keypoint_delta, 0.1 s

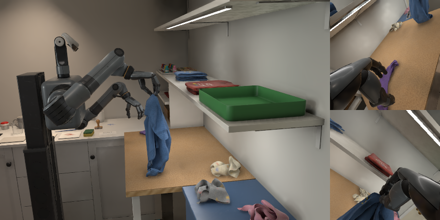R -56 225 1372, 41 91 3, 91 -42 6, 0, tips 16 32 123, 23 47 124, 6 48 125, -13 48 121. L -225 478 1963, 0 100 0, -93 0 36, 60, tips 17 -9 123, 27 -85 125, 6 -85 124, -16 -85 121. Base. Camera 1463, -1 22 98, 100 4 0

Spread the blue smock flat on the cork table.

R504530522491503501491504502t504529488i499484491m500490494r500500500 L495501506495500500504500499t500500500i500500500m500500500r500500500 B500500500
